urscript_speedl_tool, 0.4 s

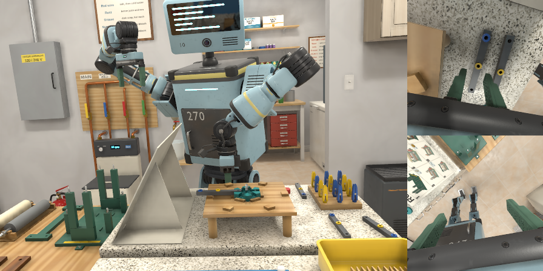R -292 19 1359, 0 100 0, -83 0 56, 110. L 63 396 1108, 1 100 0, 7 0 100, 32. Base. Camera 1336, -1 18 98, 100 6 0

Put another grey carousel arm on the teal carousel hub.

speedl(in_tool([0.000, 0.000, 0.000, 0.00, 0.00, 0.00]), a=5) # right
rq_move(0) # right
speedl(in_tool([0.000, 0.000, 0.006, 0.00, 0.00, 0.00]), a=5) # left
rq_move(181) # left
set_base([0.000, 0.000, 0.000])
